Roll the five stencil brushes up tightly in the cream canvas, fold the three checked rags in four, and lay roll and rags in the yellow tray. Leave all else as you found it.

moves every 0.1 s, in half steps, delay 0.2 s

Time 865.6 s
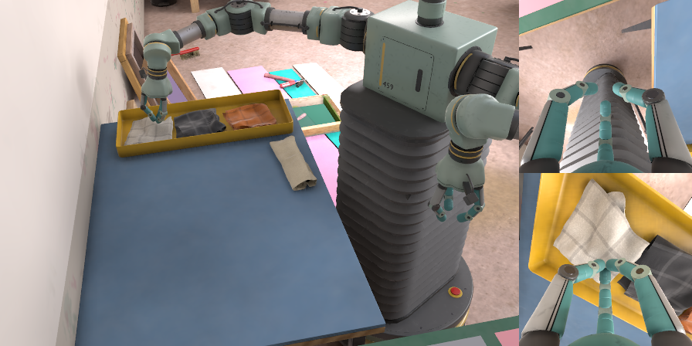C539 R404725611483598497597518516003t500491646i508505646m491504647e477658643 L588694452500600500409500458027t500521646i518489647m481489647e656643436

R515500531
R512498525
R509498516
hold
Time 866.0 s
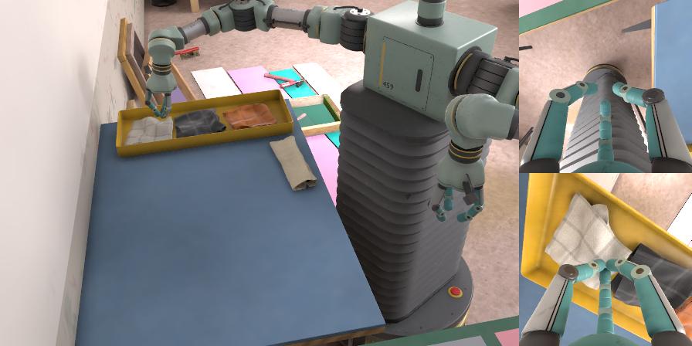C539 R406726618483598497597518516003t500491646i508505646m491504647e480658649 L588694452500600500409500458027t500521646i518489647m481489647e656643436

hold
R502496501
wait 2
R503500499
R502506501
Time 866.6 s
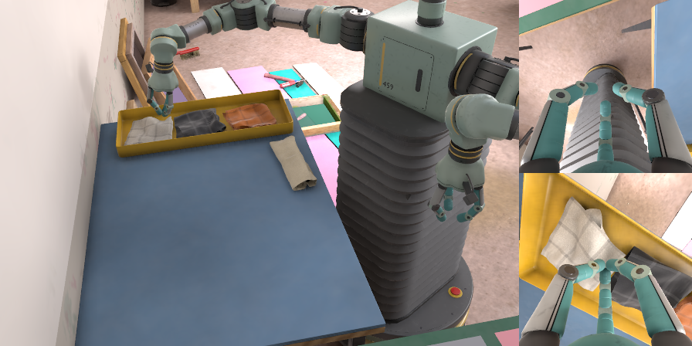C539 R407726620483598497597518516003t500491646i508505646m491504647e481658651 L588694452500600500409500458027t500521646i518489647m481489647e656643436

R502512501
R501516503
R500518500
R499520502
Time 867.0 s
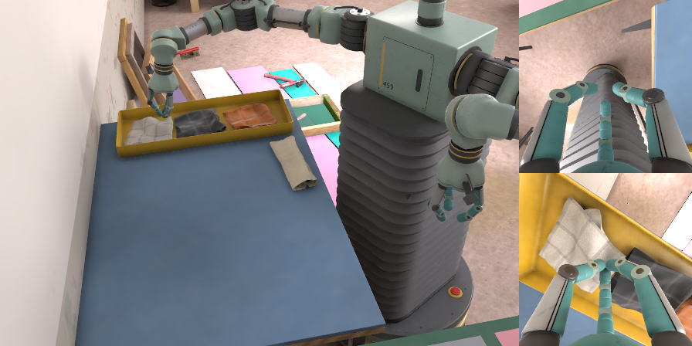C539 R407728620483598497597518516003t500491646i508505646m491504647e481658651 L588694452500600500409500458027t500521646i518489647m481489647e656643436

R499522502
R501522503
R502520501
R502516501502500501500
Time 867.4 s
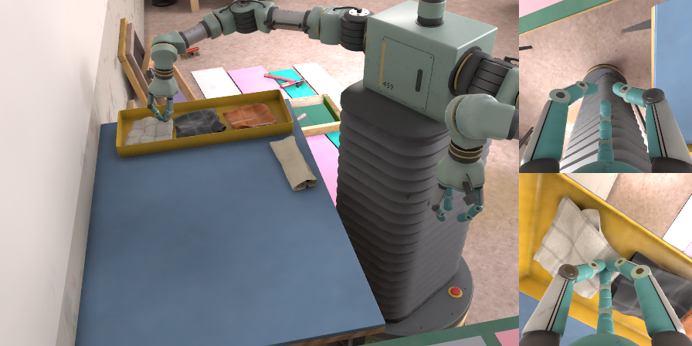C539 R406732620483598497597517516003t500491646i508505646m491504647e480660650 L588694452500600500409500458027t500521646i518489647m481489647e656643436

R502512501
R502508501
R500504500500500500500
hold
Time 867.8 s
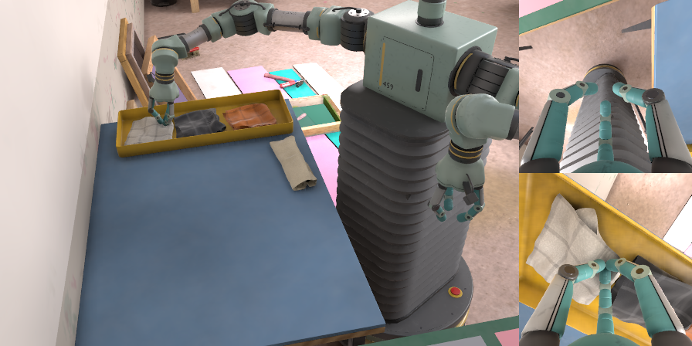C539 R406735620483598498597518516003t500491646i508505646m491504647e480661649 L588694452500600500409500458027t500521646i518489647m481489647e656643436

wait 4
Rt500500501
R502498501
R502500501
Rt500499500
R503498499
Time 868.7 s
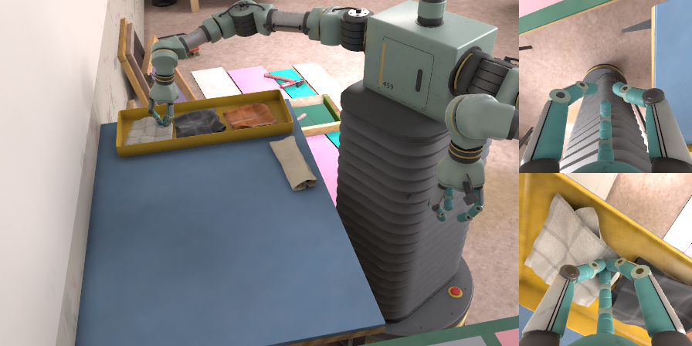C539 R406736620483598498597517516003t500491647i508505646m491504647e480662648 L588694452500600500409500458027t500521646i518489647m481489647e656643436

hold
Rm501501500
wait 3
R503498504500498500500
R502498508500496500500
R503498511500496500500m499501499
R503498511500496500500
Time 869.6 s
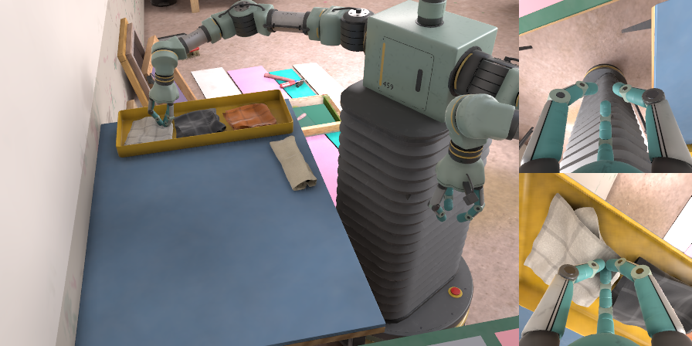C539 R406736620483598498597517516003t500490647i508505646m492505647e479662648 L588694452500600500409500458027t500521646i518489647m481489647e656643436

R503500511500496500500
R501500510500496500500i501500501m500500501
R501498510500496500500
R503498511500494500500
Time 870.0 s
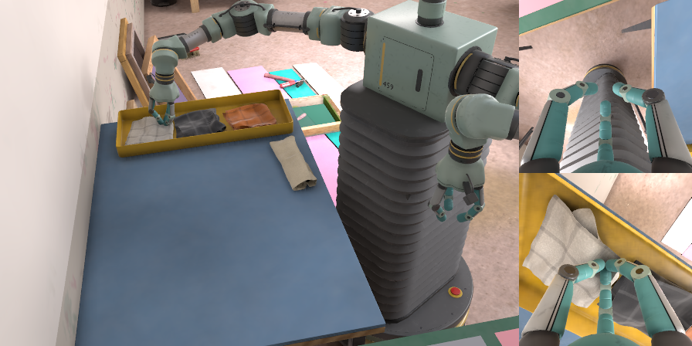C539 R406736622483599497597517519003t500490647i507505646m492505646e480662649 L588694452500600500409500458027t500521646i518489647m481489647e656643436

R503500511i502501501
R503500511500496500500
R501500510500496500500i502501501
R501500510500496500500
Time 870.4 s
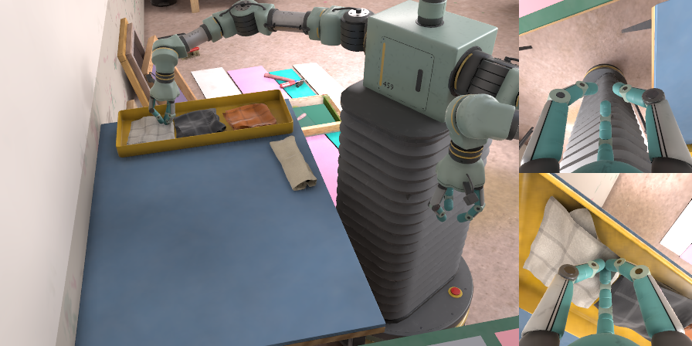C539 R406736624483599497596517522002t500490647i507504646m492504647e480662650 L588694452500600500409500458027t500521646i518489647m481489647e656643436

Ri503502501
hold
hold
hold
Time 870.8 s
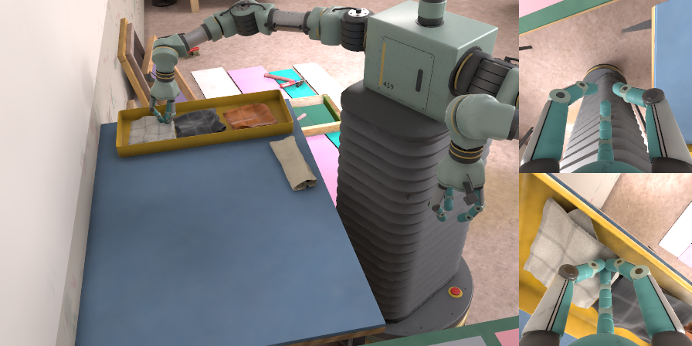C539 R406736625483599496596517524002t500490647i507504646m492504646e481662650 L588694452500600500409500458027t500521646i518489647m481489647e656643436

hold
R502492501m499501501
R504484502
R504474500i502502502m499502501
R508464498i499500500m500501500
R514458492501498503500m500500499
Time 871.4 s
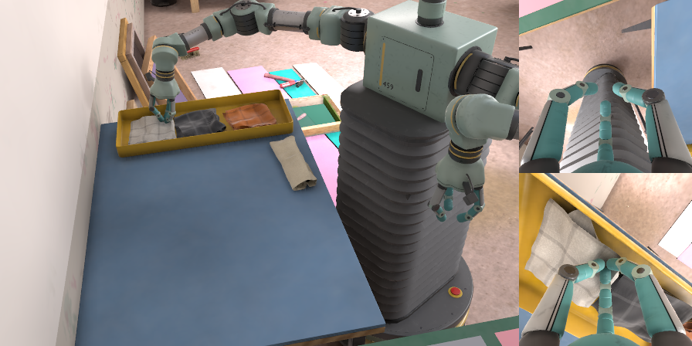C539 R406735625484599496596517524005t500490647i510505647m491505647e481662650 L588694452500600500409500458027t500521646i518489647m481489647e656643436

R520458488500500504500i498499499
R526460482500500504500
R529464480500500504500
R530464478500500504500
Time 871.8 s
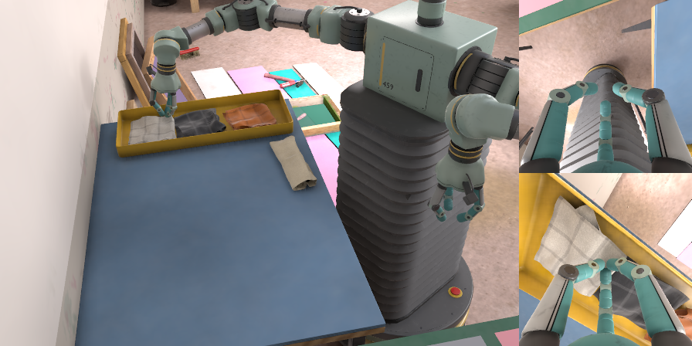C539 R408729624482598496595518524004t500490647i509505647m492505646e482659653 L588694452500600500409500458027t500521646i518489647m481489647e656643436

R532466479499500506500
R532466479
R533466477500500504500
R533466477500500504500
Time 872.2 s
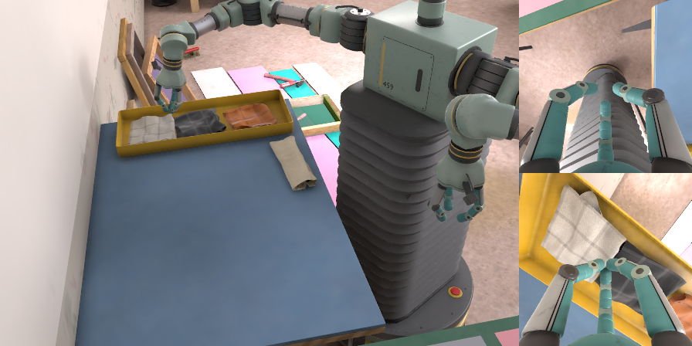C539 R413723620479598496595522524004t500490647i508505647m492505646e485658658 L588694452500600500409500458027t500521646i518489647m481489647e656643436

R532468479500500504500
R528470481500500504500
R525474484500500504500
R520478488
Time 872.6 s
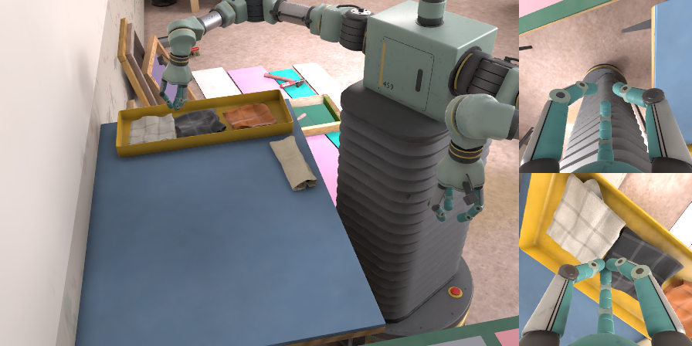C539 R418718616476597496594524524004t500490647i508505647m492505646e488657662 L588694452500600500409500458027t500521646i518489647m481489647e656643436

R515484490
R510490494
hold
hold
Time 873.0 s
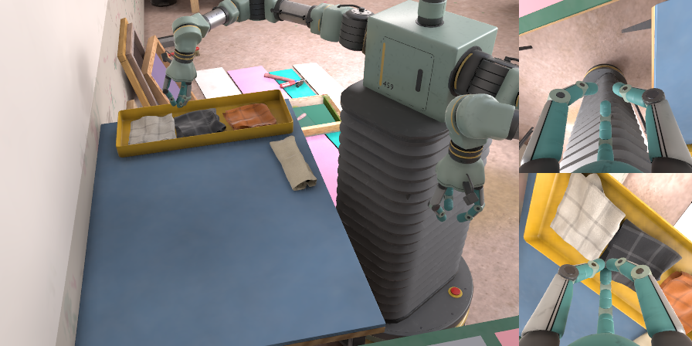C539 R421714614474596496594526524004t500490647i508505647m492505646e489656663 L588694452500600500409500458027t500521646i518489647m481489647e656643436

hold
R501496498
R501496494500498500500 B500500498
R500496488 B500500495
R499498481500496500500 B500500493
R496498475500496500500 B500500491
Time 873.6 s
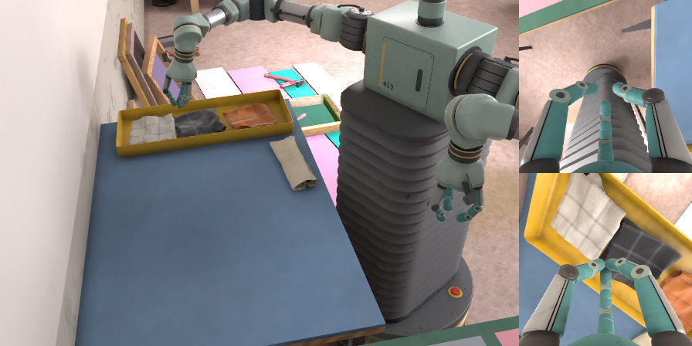C539 R422714613474597496594526524004t500490647i508505647m492505646e489656663 L587694452500600500409500459027t500521646i518489647m481489647e655643436

R495498468500494500500 B500500489
R493496462499494502500 B500500487
R491496454499492502500 B500500485
R491496450500492500500 B500500483
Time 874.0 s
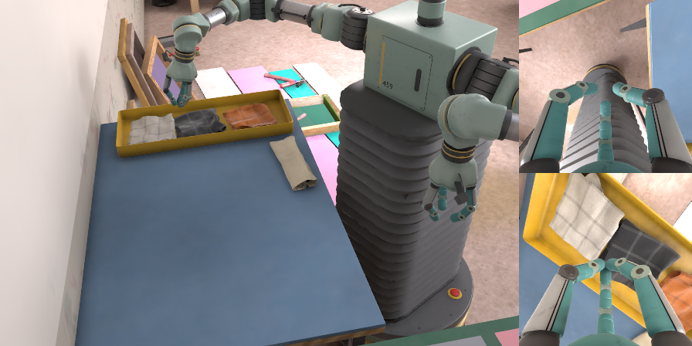C539 R422714614475597496594526524004t500490647i508505647m492505646e489656663 L584694453500600500408500461027t500521646i518489647m481489647e652643434

R490496444500490500500 B500500481
R490498440500490500500 B500500480
R489498437500490500500 B500500479
R489498432500490500500 B500500478
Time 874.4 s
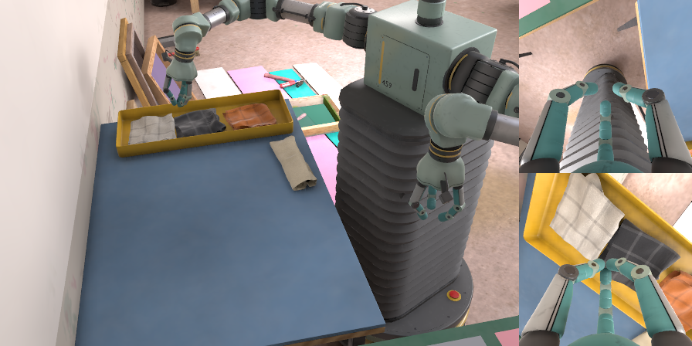C539 R422714614474597496594526524004t500490647i508505647m492505646e490655663 L578694454500600500406500466027t500521646i518489647m481489647e645643432

R487496431500490500500 B500500477
R487496429499488502500e466492445 B500500476
R485496428499488502500e466492442 B500500476
R486496426499488502500e467494443 B500500476
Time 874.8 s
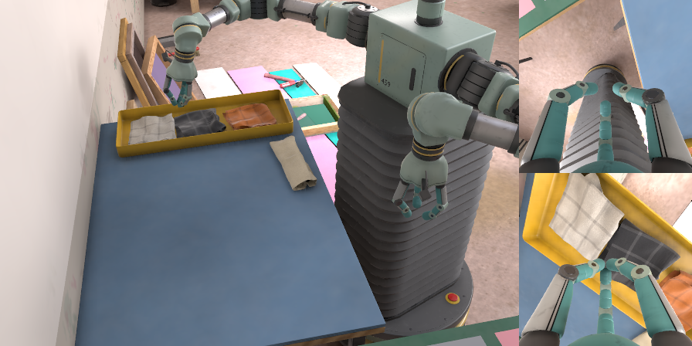C539 R422714614475597496594526524004t500490647i508505647m492505646e490655663 L570694456500600500404500473027t500521646i518489647m481489647e636643430

R488498427500488500500e466496441 B500500476
R489496428500488500500 B500500476
R487496431500490500500 B500500477
R486496433500490500500 B500500478
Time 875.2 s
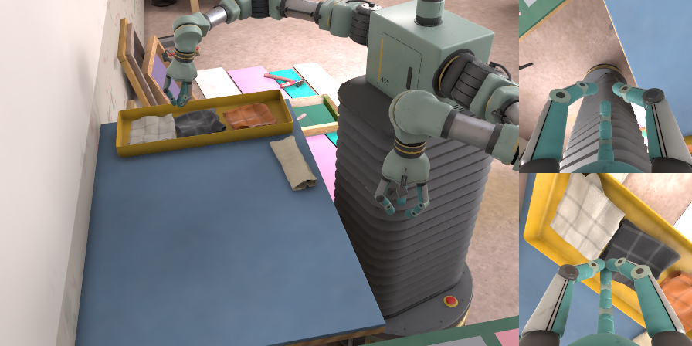C539 R422714614474597496594526524004t500490647i508505647m492505646e491653662 L562694458500600500402500480027t500521646i518489647m481489647e626643428

R487498436500490500500 B500500479
R490498440499490502500 B500500480
R491496442499490502500 B500500482
R492496448499492502500 B500500483
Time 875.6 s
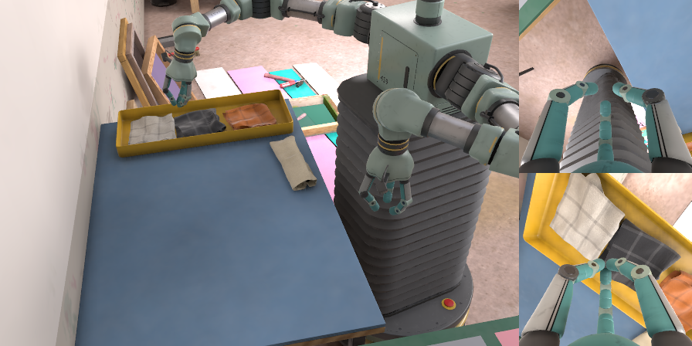C539 R421714614475597496594526524004t500490647i508505647m492505646e492653660 L554694461500600500401500486027t500521646i518489647m481489647e616643426

R494496453500492500500 B500500485
R494498460500494500500 B500500487
R493498467500494500500 B500500489
R497498473 B500500491
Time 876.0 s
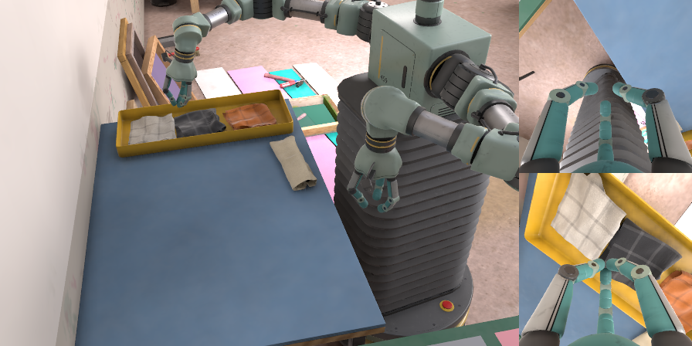C539 R421714613474596496593526524004t500490647i508505647m492505646e493653659 L549694464500600500400500491027t500521646i518489647m481489647e609643426

R498498478500496500500 B500500493
R501498487 B500500496
hold
R501496498
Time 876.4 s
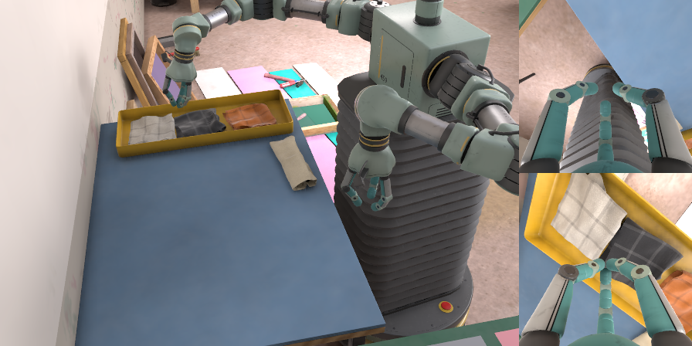C539 R421714613474597496593526525004t500490647i508505647m492505646e494653657 L547694465500600500400500494027t500521646i518489647m481489647e605643426

hold
hold
hold
Rt500494500i505502500m495502500
Rt500494499
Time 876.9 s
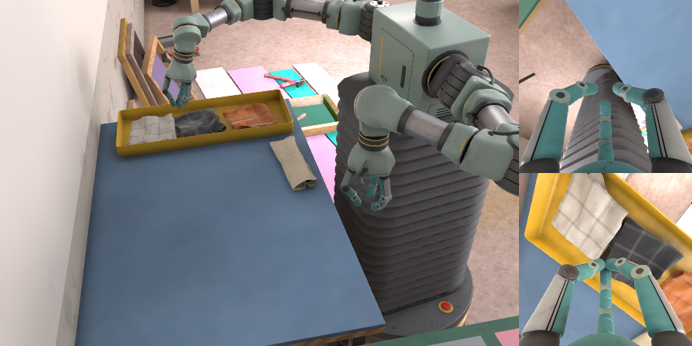C539 R421714612474597496593526525004t500490647i508505647m492505646e493653657 L547694465500600500400500494027t500521646i518489647m481489647e604643426

Rt500492501i504502500m496502500
Rt500485504i504503499m495503500
Rt500485504i504503500m495503501
Rt500485503i505503500
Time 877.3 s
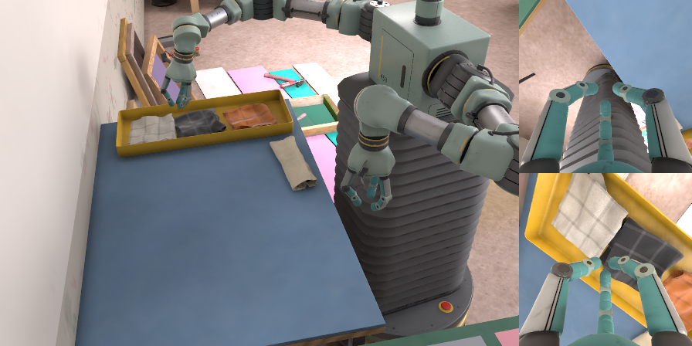C539 R421714612474597496593526525015t500482647i513507647m487507646e493653657 L547694465500600500400500494027t500521646i518489647m481489647e604643426

Rt500485502m497502500
Rt500485501
Rt500484501m499501500
Rt500484500
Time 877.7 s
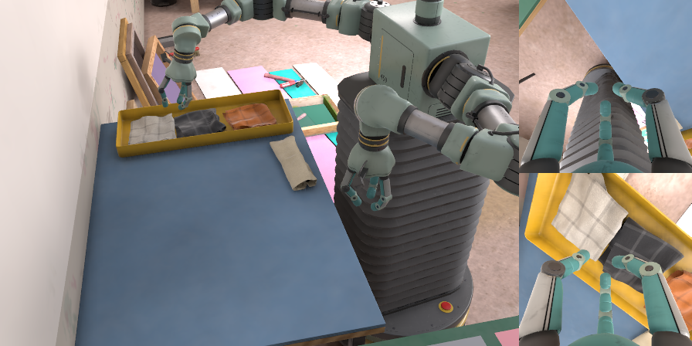C539 R421714612474597496593526525036t500462652i517510646m483510647e493653657 L547694465500600500400500494027t500521646i518489647m481489647e604643426

Rt500484499
Rt500484498
Rt500484497
Rt500485496
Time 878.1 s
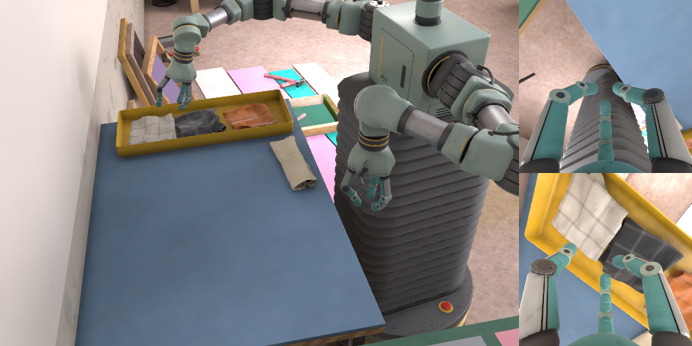C539 R421714612474597496593526525051t500441651i518510646m482510647e493653657 L547694465500600500400500494027t500521646i518489647m481489647e604643426

Rt500487497
Rt500491498
R503498504t500494498
Rt500494498
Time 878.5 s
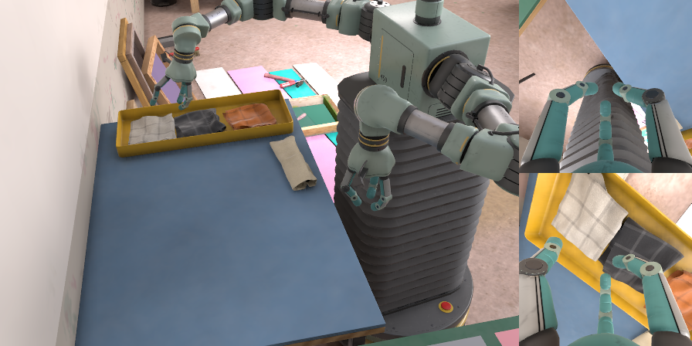C539 R421714612474597496593526525064t500422648i518510646m482511647e494653657 L547694465500600500400500494027t500521646i518489647m481489647e604643426

Rt500494498
hold
Rt500496499
Rt500496499
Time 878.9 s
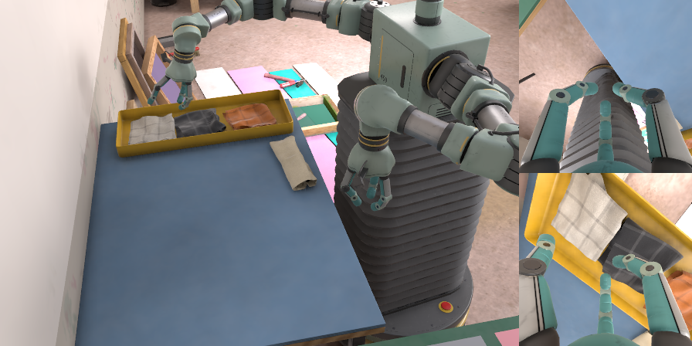C539 R421714613474597496593526525069t500414645i518510646m482511647e494653657 L547694465500600500400500494027t500521646i518489647m481489647e604643426

R509498496t500495498
R522498489501500498500t500495497
R543498480500500496500t500496498
R561498472501500494500
R578498463502500492500
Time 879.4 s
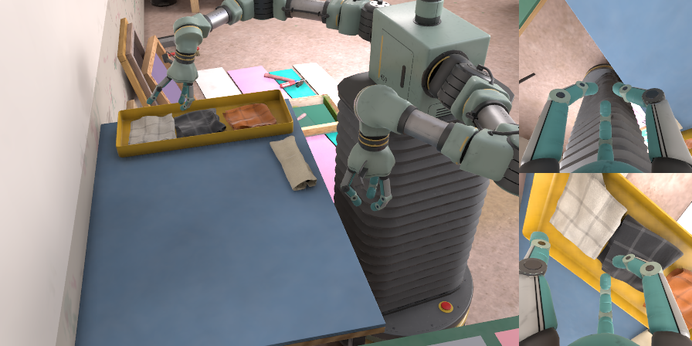C539 R423714612475597496593525525073t500408642i518510646m482511647e494653658 L546694465500600500400500494027t500521646i518489647m481489647e604643426

R589498455500500491500
R595498452501500489500
R598498451501500489500
R600498450501500489500
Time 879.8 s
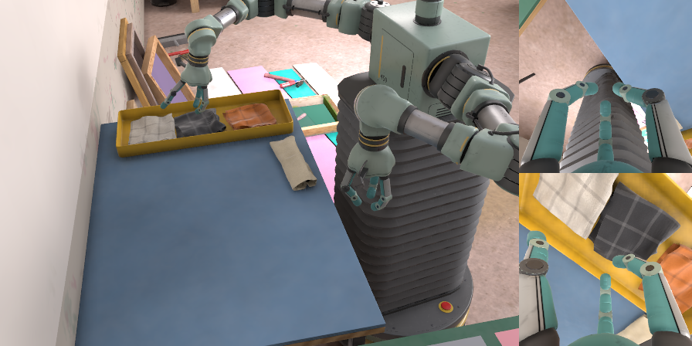C539 R435715606479598497594522525075t500406642i518510646m482511647e495652660 L547694465500600500400500494027t500521646i518489647m481489647e604643426

R600500450501500489500
R600500450501500489500
R599500449501502489500
R599500449501500489500
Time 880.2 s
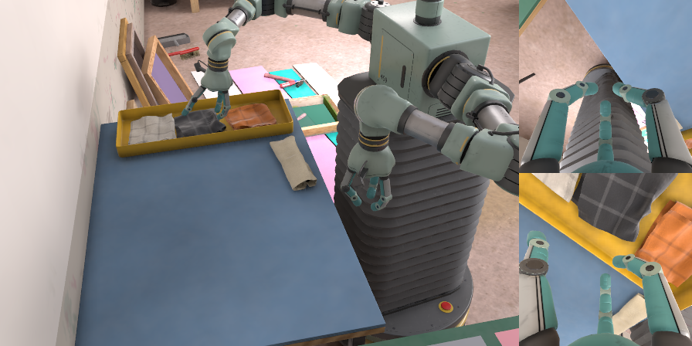C539 R455715595485599498596515525075t500406642i518510646m482511647e495651660 L547694465500600500400500494027t500521646i518489647m481489647e604643426

R598500451502500488500
R598500451502500488500
R598498451501500489500
R600500450501500489500
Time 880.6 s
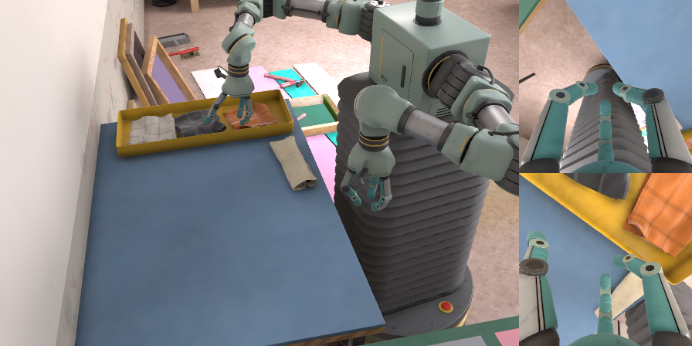C539 R472715586492600499596508525075t500406642i518510646m482511647e493651656 L547694465500600500400500494027t500521646i518489647m481489647e604643426

R599500452500500491500
R599506452500500491500
R598510454
R598514454500500496500
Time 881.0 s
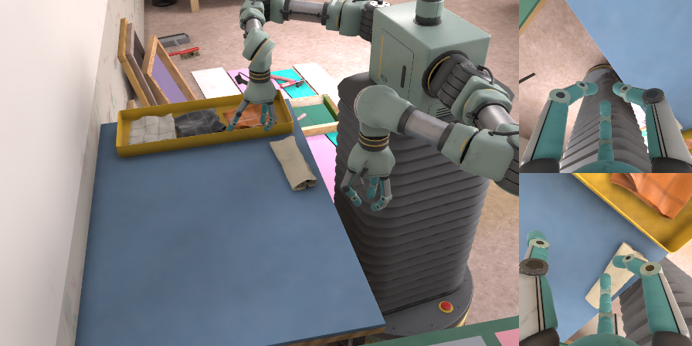C539 R490716577497600500597502525075t500406642i518510646m482511647e490652648 L547694465500600500400500494027t500521646i518489647m481489647e604643426

R599520456
R593524460
R578528465
R560528474
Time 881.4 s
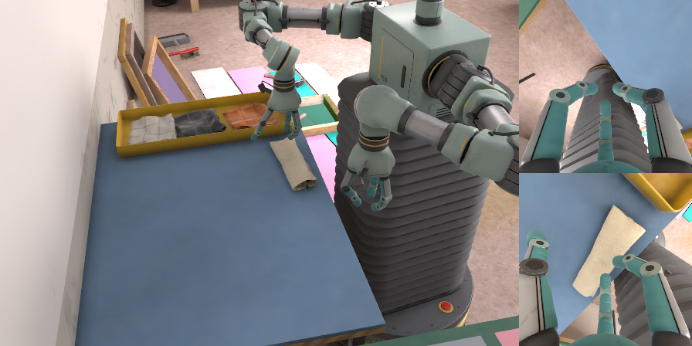C539 R507719568500600500597500525075t500406642i518510646m482511647e487656636 L547694465500600500400500494027t500521646i518489647m481489647e604643426

R542528482
R526520489
R514510496
hold
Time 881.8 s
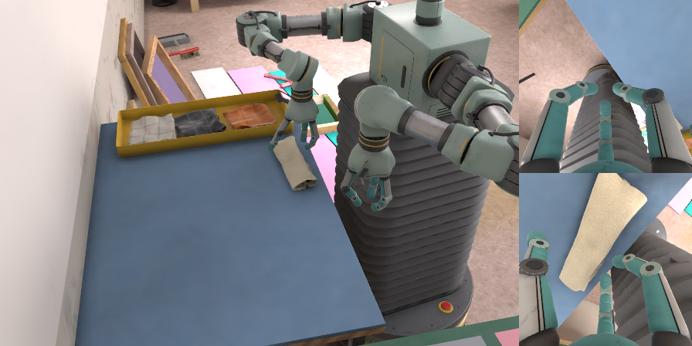C539 R517723563500600500597500525075t500406642i518510646m482511647e485661626 L547694465500600500400500494027t500521646i518489647m481489647e604643426

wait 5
R501498503
hold
hold
R501502503t500501500
R501508503
R501516503
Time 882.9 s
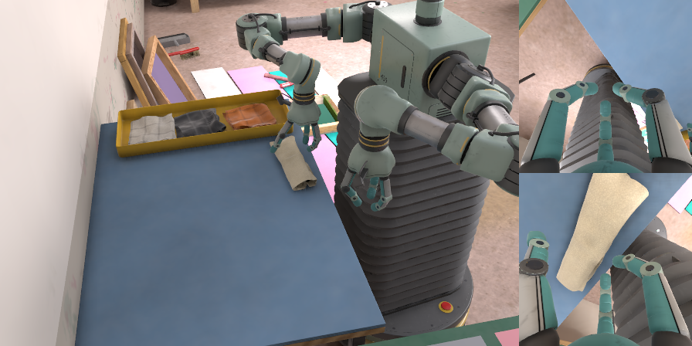C539 R519725563500600500597500525074t500406642i518510646m482511647e485663624 L547694465500600500400500494027t500521646i518489647m481489647e604643426

R501522503
R501528503
R501530503
R501532503
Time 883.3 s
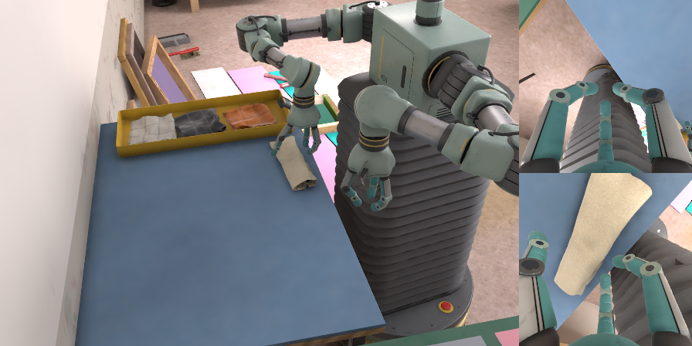C539 R518728563500600500597500525074t500407642i518510646m482511647e486665624 L547694465500600500400500494027t500521646i518489647m481489647e604643426

R501532503
R501528503
R501522503
R503518504
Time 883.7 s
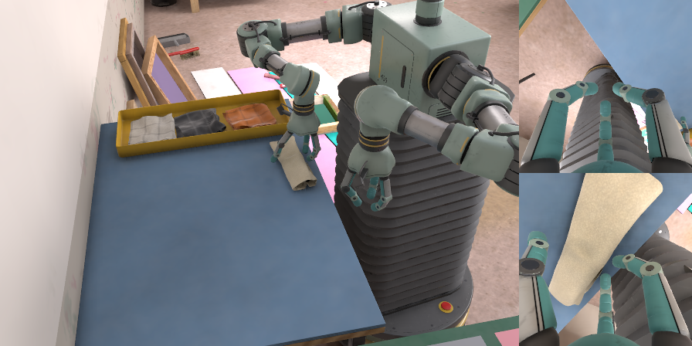C539 R518734563500600500597500525074t500407642i518510646m482511647e486669624 L547694465500600500400500494027t500521646i518489647m481489647e604643426

R503512504
R502506501
hold
hold
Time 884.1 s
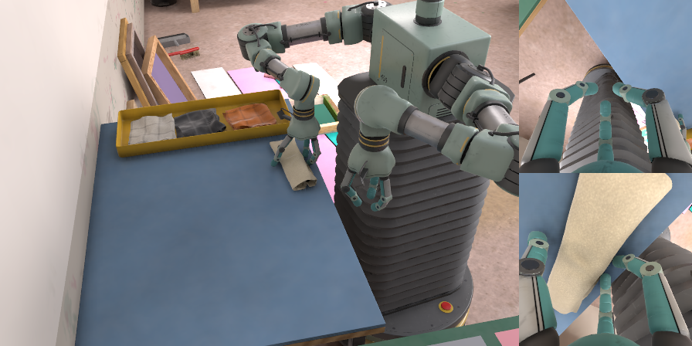C539 R518738563500600500597500525074t500407642i518510646m482511647e486671625 L547694465500600500400500494027t500521646i518489647m481489647e604643426

R501498503
hold
Rt500508503
Rt500516507
Rt500521508
Rt500522506
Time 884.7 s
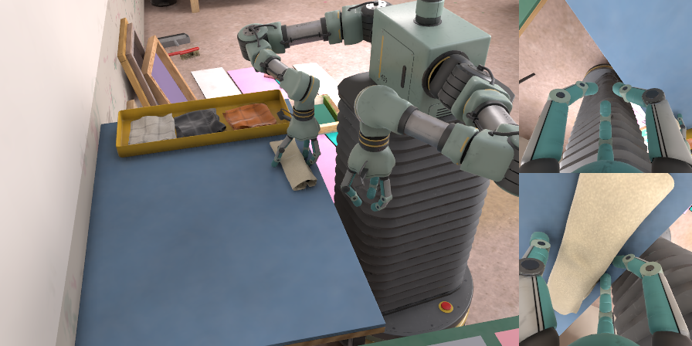C539 R518738563500600500597500525070t500412644i518510646m482511647e486672625 L547694465500600500400500494027t500521646i518489647m481489647e604643426

Rt500524504
Rt500524503
Rt500524501
Rt500524500
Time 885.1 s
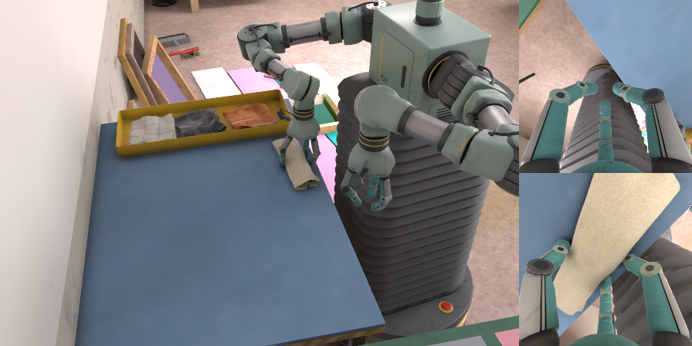C539 R518738563499600500597501525054t500437651i518510646m482511647e486671625 L547694465500600500400500494027t500521646i518489647m481489647e604643426

Rt500524498
Rt500524497
Rt500523496i500497500
Rt500523494i500496500
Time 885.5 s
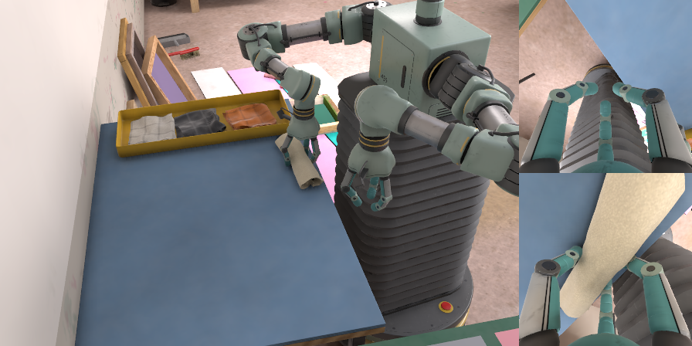C539 R518737563499600500597501525043t500455652i518513647m482513647e486671625 L547694465500600500400500494027t500521646i518489647m481489647e604643426

Rt500522493i500497500
Rt500521493i500497500m500493499
Ri500496499m500493499
Ri500491499
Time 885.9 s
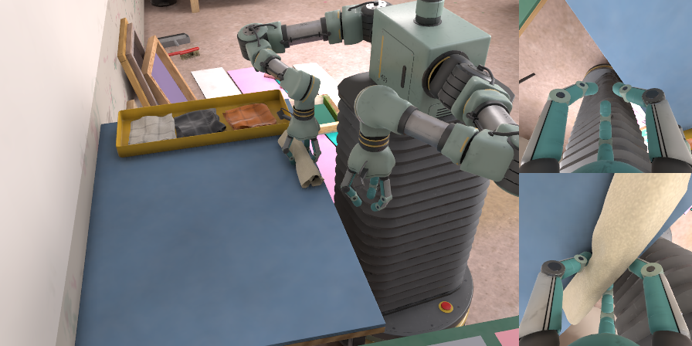C539 R518738563499600500597501525036t500470649i518514647m482516647e486671625 L547694465500600500400500494027t500521646i518489647m481489647e604643426

Ri500489498m501488498
Ri498488497m503487497
Ri497488497m501488498
Ri497487497m503487498
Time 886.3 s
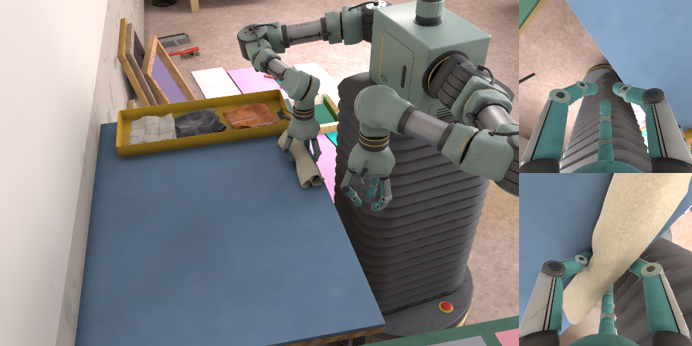C539 R518738563499600500597501525035t500470649i518513647m482515647e486671625 L547694465500600500400500494027t500521646i518489647m481489647e604643426

Rm504487497
Rm504487497
Ri499489498m504487497
Ri500490499
